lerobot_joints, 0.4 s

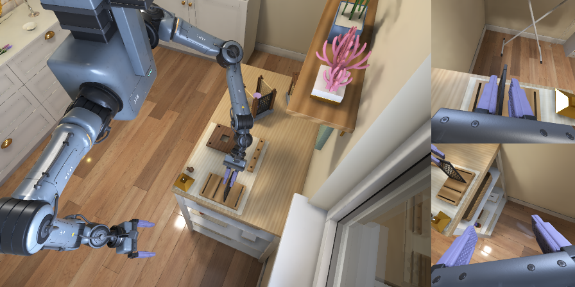R joints -31 116 -70 128 50 -2 -112, 212 -456 1062, 58 24 -77, 37 -93 -1, 94. L joints 69 11 -119 71 -12 20 -124, 439 -128 960, -14 -76 -64, -98 18 0, 22. Torso joints 698. Base. Camera 507 -608 2045, -13 52 -84, 97 23 -2
{"right_j1.pos": -30.9, "right_j2.pos": 115.7, "right_j3.pos": -69.6, "right_j4.pos": 128.1, "right_j5.pos": 50.0, "right_j6.pos": -1.6, "right_j7.pos": -112.0, "right_grip.pos": 100, "left_j1.pos": 68.8, "left_j2.pos": 10.5, "left_j3.pos": -118.8, "left_j4.pos": 71.5, "left_j5.pos": -12.0, "left_j6.pos": 20.5, "left_j7.pos": -123.6, "left_grip.pos": 24, "t1.pos": 698.4, "forward.pos": 0.0, "left.pos": 0.0, "turn_left.pos": 0.0}

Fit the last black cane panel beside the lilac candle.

{"right_j1.pos": -30.9, "right_j2.pos": 115.7, "right_j3.pos": -69.6, "right_j4.pos": 128.1, "right_j5.pos": 50.0, "right_j6.pos": -1.5, "right_j7.pos": -112.0, "right_grip.pos": 100, "left_j1.pos": 68.8, "left_j2.pos": 10.5, "left_j3.pos": -118.7, "left_j4.pos": 71.4, "left_j5.pos": -12.0, "left_j6.pos": 20.5, "left_j7.pos": -123.6, "left_grip.pos": 0, "t1.pos": 698.4, "forward.pos": 0.0, "left.pos": -0.1, "turn_left.pos": 0.0}
